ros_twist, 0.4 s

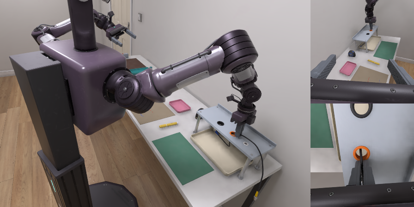R 494 -475 169, -3 -10 -99, 97 -26 0, 4. L 471 263 427, 16 -93 -33, -97 -9 -22, 110. Base. Camera -269 -582 719, 66 53 -54, 66 -75 8

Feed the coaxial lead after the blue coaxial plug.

right_twist: {linear: {x: -0.003, y: -0.007, z: 0.049}, angular: {x: -0.02, y: 0.01, z: -0.06}}
right_gripper: {position: 0.000}
left_twist: {linear: {x: 0.000, y: 0.000, z: 0.000}, angular: {x: 0.00, y: 0.00, z: 0.00}}
left_gripper: {position: 0.110}
cmd_vel: {linear: {x: 0.000, y: 0.000}, angular: {z: 0.000}}
